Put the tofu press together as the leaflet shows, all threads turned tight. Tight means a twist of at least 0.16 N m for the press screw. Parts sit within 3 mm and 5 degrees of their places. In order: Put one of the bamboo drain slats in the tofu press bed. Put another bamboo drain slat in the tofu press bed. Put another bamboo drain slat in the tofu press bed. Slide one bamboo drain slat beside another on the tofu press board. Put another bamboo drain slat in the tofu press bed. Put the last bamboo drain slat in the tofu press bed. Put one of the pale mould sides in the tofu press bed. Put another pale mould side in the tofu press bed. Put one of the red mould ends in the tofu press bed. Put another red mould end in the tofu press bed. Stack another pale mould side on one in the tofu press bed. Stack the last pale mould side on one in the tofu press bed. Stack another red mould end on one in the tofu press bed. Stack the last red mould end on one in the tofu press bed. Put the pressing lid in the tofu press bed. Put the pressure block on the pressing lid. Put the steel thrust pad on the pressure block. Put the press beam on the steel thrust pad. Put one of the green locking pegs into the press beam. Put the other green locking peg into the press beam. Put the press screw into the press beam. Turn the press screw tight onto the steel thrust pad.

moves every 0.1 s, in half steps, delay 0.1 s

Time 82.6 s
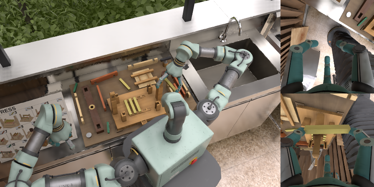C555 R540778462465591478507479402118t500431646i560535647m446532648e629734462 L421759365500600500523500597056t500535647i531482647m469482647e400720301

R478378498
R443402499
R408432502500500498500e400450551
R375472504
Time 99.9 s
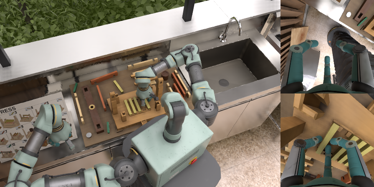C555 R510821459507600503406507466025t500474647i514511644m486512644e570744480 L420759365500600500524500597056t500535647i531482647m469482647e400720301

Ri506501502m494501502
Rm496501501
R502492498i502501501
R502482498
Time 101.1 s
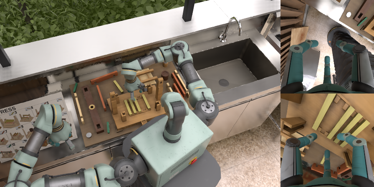C555 R490811469512599505410513458067t500458647i536521647m464521646e550735477 L420759365500600500523500597056t500535647i531482647m469482647e400720301

R419516620506482491500t500495500i505503500m495503500
R437532632506484491500t500488500i511506500m489506500
R455538626505486493500t500495500i505503500m495503500
R468536608505488495500t500488500i511506500m489506500
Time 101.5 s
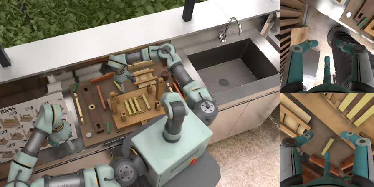C555 R478815488517598508415519451089t500447647i545526647m455526647e535738472 L420759365500600500523500597056t500535647i531482647m469482647e400720301

R480526578505490497500t500484500i515509500m485509500
Rt500476500i521512500m479512500
R500506520t500484500i517510499
Rt500490499m490506499
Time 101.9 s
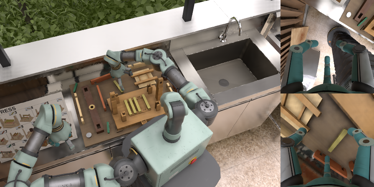C555 R475818498518598510418521447128t500428647i562536647m438536647e529741469 L420759365500600500524500597056t500535647i531482647m469482647e400720301

Rt500495499
hold
Rt500499500
hold
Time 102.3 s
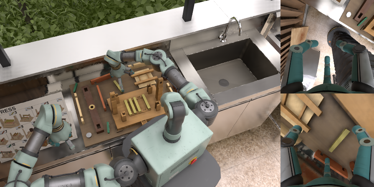C555 R475818498518598511418521447142t500420646i568539646m432539646e529742468 L420759365500600500523500597056t500535647i531482647m469482647e400720301

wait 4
R504496499
hold
hold
R505514497
R505530497t500505500i496498500m504498500
R505546495t500513500i489494500m511494500
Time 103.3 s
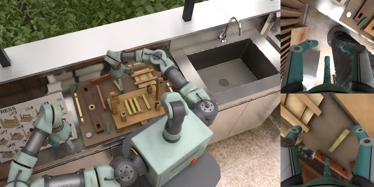C555 R475819498518598511418521447141t500421647i568539646m432539646e529742468 L420759365500600500524500597056t500535647i531482647m469482647e400720301

R503548496i489494500m511494500
R503536496t500509500i496497500m505497500
Rt500504500i496498500m504498500
Rt500496501i494497501m506497501
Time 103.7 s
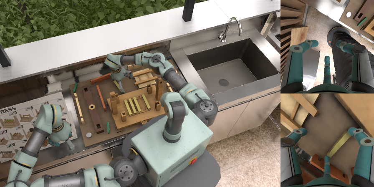C555 R475826498518598511418521447119t500435647i561534646m440534646e528747468 L420759365500600500523500597056t500535647i531482647m469482647e400720301

hold
hold
hold
hold
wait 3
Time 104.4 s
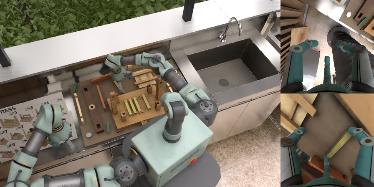C555 R475826498518598511418521447122t500430648i560532646m440532646e528747467 L420759365500600500523500597056t500535647i531482647m469482647e400720301

hold
hold
hold
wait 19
R504480499
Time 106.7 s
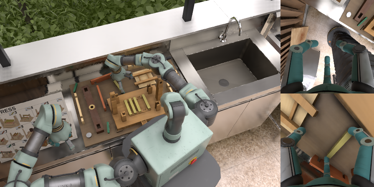C555 R475826498518598511418521447122t500430648i560532646m440532646e528747468 L420759365500600500523500597056t500535647i531482647m469482647e400720301

R506460499500498500500
R507436495500492500500
R508422489500482500500
R512428480500470500500
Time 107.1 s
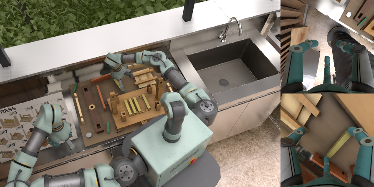C555 R475820498518598512419521445122t500430648i560532646m440532646e530742469 L420759365500600500524500597056t500535647i531482647m469482647e400720301

R515444476502458500500
R518458473502452500500
R518466471500448500500
R518468471500448500500
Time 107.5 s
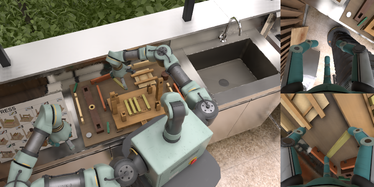C555 R477812494514598516434522428122t500430648i560532646m440532646e536735472 L420759365500600500523500597056t500535647i531482647m469482647e400720301

R520470471500448500500
R518470471500446500500
R520470471500446500500
R518468469500446500500
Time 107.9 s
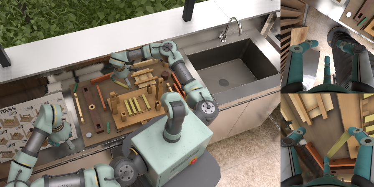C555 R479808490509598520457522412122t500430648i560532646m440532646e542730474 L420759365500600500524500597056t500535647i531482647m469482647e400720301

R520468471500448500500
R518468471500448500500
R520470471500448500500
R518470471500448500500
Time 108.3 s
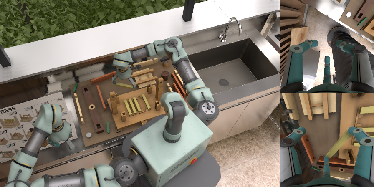C555 R482803486503598522483522404122t500430648i560532646m440532646e548725475 L420759365500600500524500597056t500535647i531482647m469482647e400720301

R520470471500448500500
R518472471500448500500
R518472471500446500500e530474502
R518478471500446500500
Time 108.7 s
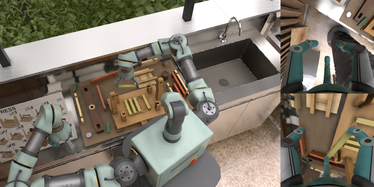C555 R484800482498598522507522403122t500430648i560532646m440532646e552722476 L420759365500600500523500597056t500535647i531482647m469482647e400720301

R518480471500446500500
R520486471500448500500
R520488471500448500500
R520492473500448500500
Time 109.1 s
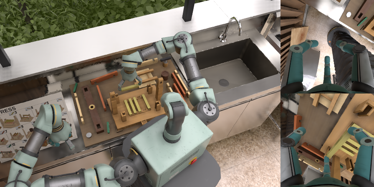C555 R486797477492597521534522409122t500430648i560532646m440532646e557719476 L420759365500600500523500597056t500535647i531482647m469482647e400720301

R518496473500448500500
R518500473500448500500
R518504473500448500500
R518510471500446500500
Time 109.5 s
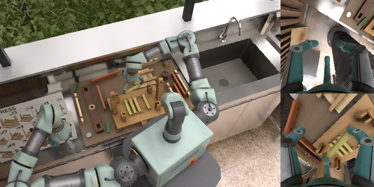C555 R488797473486597518561522424122t500430648i560532646m440532646e562718477 L420759365500600500524500597056t500535647i531482647m469482647e400720301

R520512473500448500500
R518516471500446500500
R518518473500448500500
R518520473500448500500
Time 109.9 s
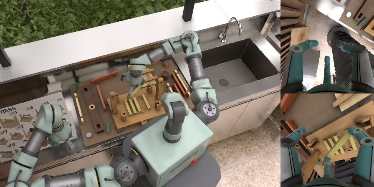C555 R491799469482597513580522444122t500430648i560532646m440532646e566720478 L420759365500600500523500597056t500535647i531482647m469482647e400720301

R518520473500448500500e516508503
R518520473500448500500e516508503
R518520471500446502500e516508503
R518520473500446502500
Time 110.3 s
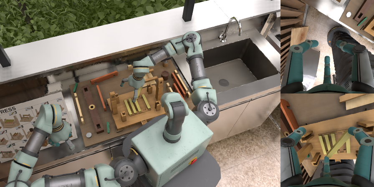C555 R493803464479597508592522468122t500430648i560532646m440532646e569721478 L420759365500600500523500597056t500535647i531482647m469482647e400720301

R518520471500446500500
R518518473500448500500
R518520473500448500500
R516520473500448500500
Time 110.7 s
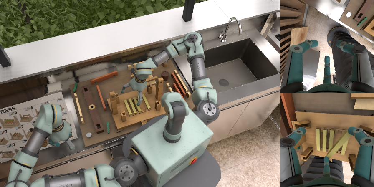C555 R495806460477597501597523495122t500430648i560532646m440532646e571722479 L420759365500600500524500597056t500535647i531482647m469482647e400720301

R516520473502448500500
R516520473502448500500
R515522474500450500500
R514534478500462500500
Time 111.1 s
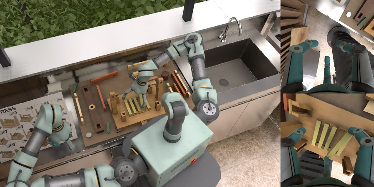C555 R497810456478597496595523522122t500430648i560532646m440532646e571724479 L420759365500600500523500597056t500535647i531482647m469482647e400720301

R509542485500474500500
R506538491
hold
hold
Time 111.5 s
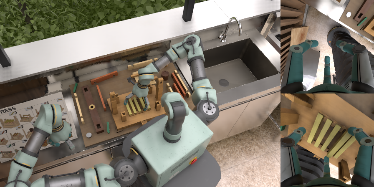C555 R498815454479597493592523533122t500430648i560532646m440532646e570727480 L420759365500600500523500597056t500535647i531482647m469482647e400720301

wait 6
R502498500
hold
hold
R502498500
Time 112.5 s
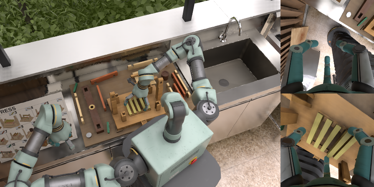C555 R498816454479597493592522533122t500430648i560532646m440532646e570728480 L420759365500600500523500597056t500535647i531482647m469482647e400720301

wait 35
R503500496502500500500
R503502495506498499500
R504506493
R502508492509498498500
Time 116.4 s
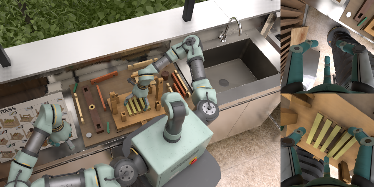C555 R498816454479598495592522534122t500430648i560532646m440532646e569728480 L420759365500600500523500597056t500535647i531482647m469482647e400720301

R502510492
R504510493
R505508493
R505504495
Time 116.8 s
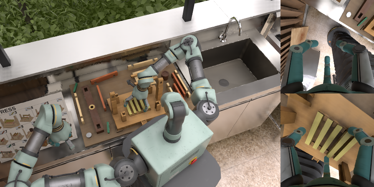C555 R498818453480598497592520535121t500430648i560532646m440531646e568728480 L420759365500600500523500597056t500535647i531482647m469482647e400720301

R505502495498500500500
R503502496496500499500e494500499
R503502496494502499500
R502502498494502499500
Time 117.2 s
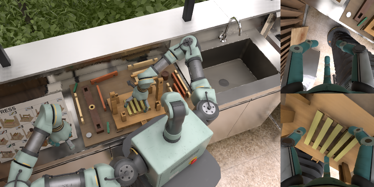C555 R498819453480598497592520535121t500430648i562532646m442531646e567728480 L420759365500600500524500597056t500535647i531482647m469482647e400720301

R502502498
R502502498494500499500
R502502498496500499500
hold
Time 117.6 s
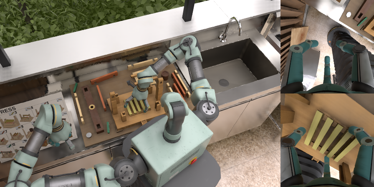C555 R498819453481598494592520534122t500430648i562532646m442532646e567729480 L420759365500600500523500597056t500535647i531482647m469482647e400720301

hold
hold
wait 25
R504492499
R502486500
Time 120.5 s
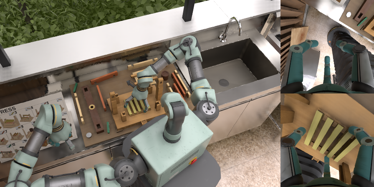C555 R498819453481598494592520534121t500430648i562532646m442531646e567729480 L420759365500600500523500597056t500535647i531482647m469482647e400720301

R501478504498502502500
R501476504
R501480504
hold
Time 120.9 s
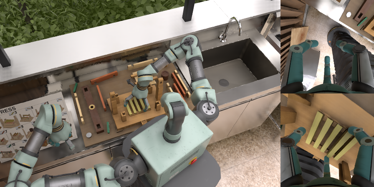C555 R498817453480598493592521533121t500430648i561532646m441531646e569727479 L420759365500600500524500597056t500535647i531482647m469482647e400720301

hold
hold
hold
hold
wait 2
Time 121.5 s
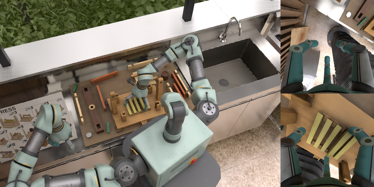C555 R498816454480598493592521533121t500430648i561532646m441531646e569727479 L420759365500600500523500597056t500535647i531482647m469482647e400720301

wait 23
R504500499502500500500
R504502499504500501500
R505506497506498501500
R503508496508498502500
R503510495
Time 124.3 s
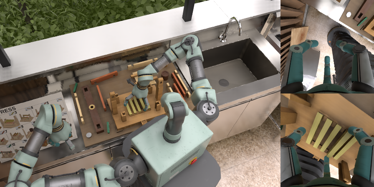C555 R498817454480598494592521534121t500430648i561532646m441531646e568727479 L420759365500600500523500597056t500535647i531482647m469482647e400720301

R503510495
R505508495
R505504495
R505502495498500500500
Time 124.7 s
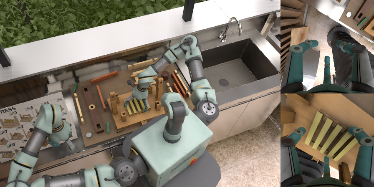C555 R498818453480598496592520535121t500430648i561532646m441531646e568728480 L420759365500600500523500597056t500535647i531482647m469482647e400720301

R505502497496500497500
hold
R502502498495500497500
R502502498
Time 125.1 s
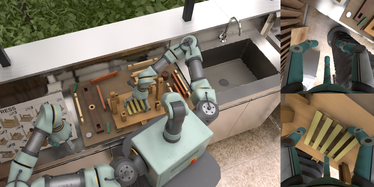C555 R498819453481598495592520535121t500430648i562532646m441531646e567728480 L420759365500600500524500597056t500535647i531482647m469482647e400720301

R502502498494502499500
hold
hold
hold
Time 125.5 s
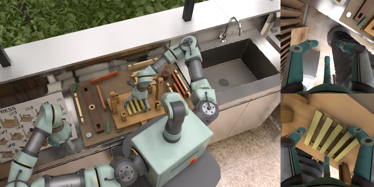C555 R498819453482598493592520534121t500430648i562531646m442531646e567729480 L420759365500600500524500597056t500535647i531482647m469482647e400720301

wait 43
Rt500499500i493500502m504500501
Rt500497500i498503502m499503501
Rt500494499i503506501m493506500
Ri504506500m492506500
Ri503505500m494505499
Ri502504500m497502500
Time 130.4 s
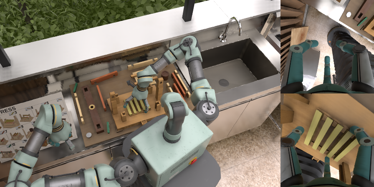C555 R498819453482598493592520533135t500424647i566537647m435537647e567729480 L420759365500600500523500597056t500535647i531482647m469482647e400720301

Rt500499500i501503500m499501500
hold
Ri499501500
Ri499499500
hold
Ri499498500
Ri498499500
Ri499499500
hold
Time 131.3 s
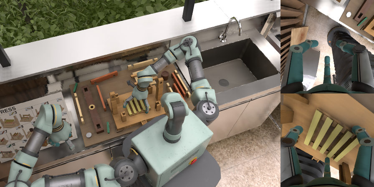C555 R498819453482598493592520533138t500423647i567538646m433538647e568729480 L420759365500600500524500597056t500535647i531482647m469482647e400720301

R502492498
R502480498i498499501
R501468506500504500500t500509500i491495501m508495500
R499462516500514502500t500512500i489494500m510494500
R498464532498526502500i490494500m510494500
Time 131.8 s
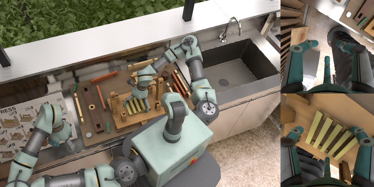C555 R498816454481598493593520532123t500431647i560534647m440535647e568727479 L420759365500600500524500597056t500535647i531482647m469482647e400720301

R495472546495538503500t500507500i491495500m509495500
R495480556495546503500t500504500i490494500m510494500
R494484562495552503500t500504500i490494500m510494500
R491486564495554503500t500506500i490494500m510494500e516500501
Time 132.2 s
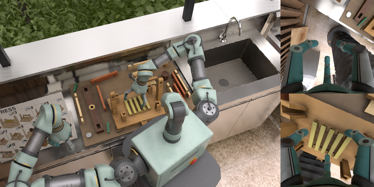C555 R497813461479598495597522510100t500438647i548528647m451528647e572727480 L420759365500600500523500597056t500535647i531482647m469482647e400720301

R491486564495554503500t500508500i490494500m510494500
R491486564495554505500t500509500i490494500m510494500
R491486564495554505500t500509500i490494500m510494500
R491486564495554505500t500508500i489494500m511494500
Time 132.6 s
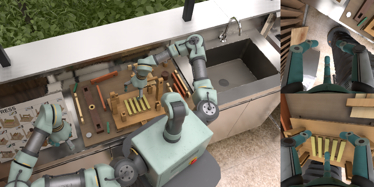C555 R495811471476597499595523482076t500448647i537521647m462521647e574727480 L420759365500600500523500597056t500535647i531482647m469482647e400720301

R491486564495554503500t500509500i489494500m511494500
R491486564495554503500t500512500i489494500m511494500
R493488564495554503500t500512500i495497500m507496500
R494488562497554504500t500513500i495497500m505497500
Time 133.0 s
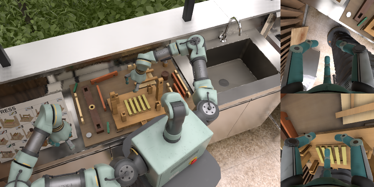C555 R493809481474597503586524455049t500461647i525515647m474515647e575728480 L420759365500600500523500597056t500535647i531482647m469482647e400720301

R496488562497554504500t500513500i497498500m504498500
R498490563497554504500t500504499i493496498m507496498
R500492563495554503500t500512495i482490492m518490492
R502494562495554503500t500505498i495497498m505497498
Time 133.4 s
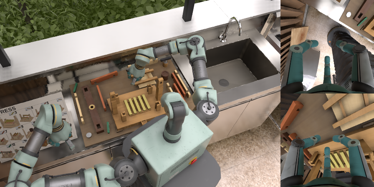C555 R492808491475596509569524432030t500472646i518510645m482510645e574729480 L420759365500600500523500597056t500535647i531482647m469482647e400720301

R506496560495554505500t500512497i490495496m510494496
R508498561495554505500t500498503i510505504m490505504
R512500562495554503500
R515504560495554503500
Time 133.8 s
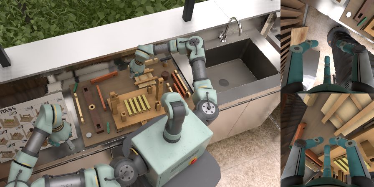C555 R493808501476596513546523414027t500477646i518510645m482510645e574730480 L420759365500600500523500597056t500535647i531482647m469482647e400720301

R517504560495554503500e485510501
R519506559497554504500e490506500
R523508560497554504500
R525510560497554504500
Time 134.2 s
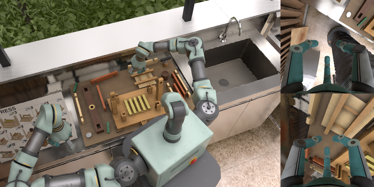C555 R495809511479596517519521404034t500475647i522512646m478512646e573731480 L420759365500600500523500597056t500535647i531482647m469482647e400720301

R527512560495554503500
R527512560495554505500
R527510558495554505500
R527510560495554503500
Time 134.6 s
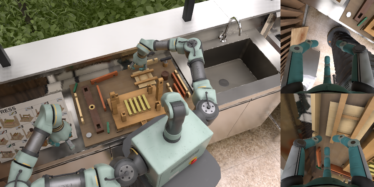C555 R499811520482596520491519402034t500475647i522512646m478512646e572734480 L421759365500600500523500597056t500535647i531482647m469482647e400720301

R527510560495554503500
R525512558495554503500
R525512558495554503500
R525510558495554503500
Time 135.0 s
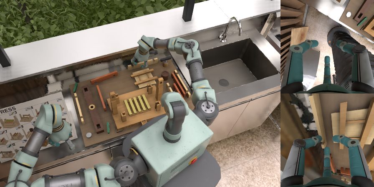C555 R503813530486597522463516408034t500475647i522512646m478512646e569737480 L421759365500600500523500597056t500535647i531482647m469482647e400720301

R527510558495554503500
R524510554497548504500
R520506545497540504500
R515504529500528502500
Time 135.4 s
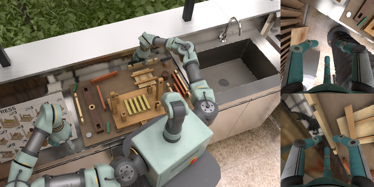C555 R506815538490597523442513420034t500475647i522512646m478512646e565739480 L421759365500600500523500597056t500535647i531482647m469482647e400720301

hold
hold
R504498499500502500500
hold
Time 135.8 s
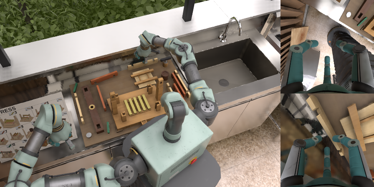C555 R507815541492597523434512426034t500475647i522512646m478512646e562741480 L421759365500600500524500597056t500535647i531482647m469482647e400720301

hold
R502498498
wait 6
R503496496
hold
hold
R503496496
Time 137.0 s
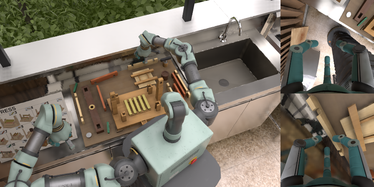C555 R508816541492597523434512425034t500475647i522512646m478512646e562741480 L421759365500600500524500597056t500535647i531482647m469482647e400720301

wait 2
R503514495
R503532495500502500500t500505499i497499500m504499500
R504548493t500506499i491495500m509495500
R503550495t500506500
